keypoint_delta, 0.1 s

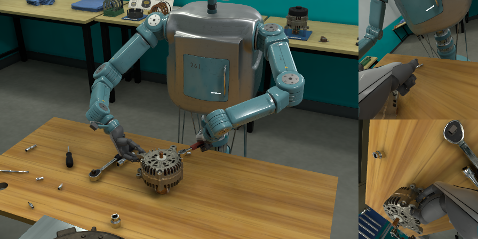R -143 828 1255, 87 -1 -49, 1 100 0, 7, tips 19 37 123, 22 66 126, 4 53 121. L 98 860 1275, 15 99 4, 60 -6 -80, 0, tips 54 -100 78, 24 -43 57, 5 -40 54. Base. Camera 958, -1 48 87, 100 1 0

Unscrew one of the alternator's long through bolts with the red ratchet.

R500504500500506500500493500t504530485i498480493m500500500 L516500462499500486514499492t500500500i500495498m500494499
